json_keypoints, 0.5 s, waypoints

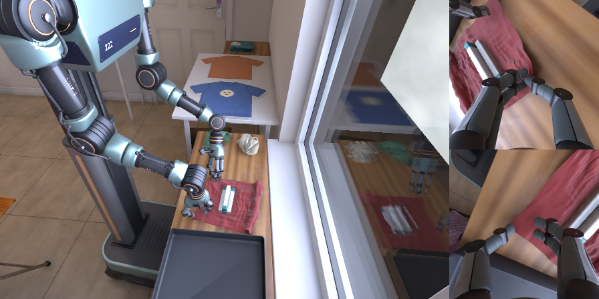R 354 -143 32, -6 17 -98, 77 64 6, 31, tips 0 -25 145, 12 23 147, -12 23 147. L 374 43 32, 6 -53 -85, -71 57 -41, 0, tips 0 9 145, 12 -2 146, -12 -1 147. Base. Camera 556 -680 846, -14 74 -66, 98 20 1
{"right": {"points": [360.8, -162.6, 150.0, 334.2, -158.7, 30.4, 373.4, -126.3, 33.5], "thumb": [0.0, -24.7, 145.5], "index": [11.5, 23.5, 146.6], "middle": [-11.5, 23.3, 146.7]}, "left": {"points": [366.4, 106.4, 134.1, 366.7, 49.1, 28.3, 381.0, 37.7, 36.4], "thumb": [0.0, 9.0, 144.7], "index": [11.5, -2.0, 145.6], "middle": [-11.5, -1.5, 146.7]}, "base": [0.0, 0.0, 0.000]}

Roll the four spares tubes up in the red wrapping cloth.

{"right": {"points": [356.8, -155.2, 137.3, 332.8, -157.3, 17.0, 372.0, -124.7, 19.5], "thumb": [0.0, -24.8, 145.4], "index": [11.5, 24.0, 146.5], "middle": [-11.5, 23.1, 146.6]}, "left": {"points": [367.0, 107.4, 133.9, 367.3, 50.0, 28.0, 381.6, 38.6, 36.2], "thumb": [0.0, -10.7, 133.7], "index": [11.5, 12.7, 137.8], "middle": [-11.5, 15.8, 137.0]}, "base": [-0.1, 0.3, 0.001]}
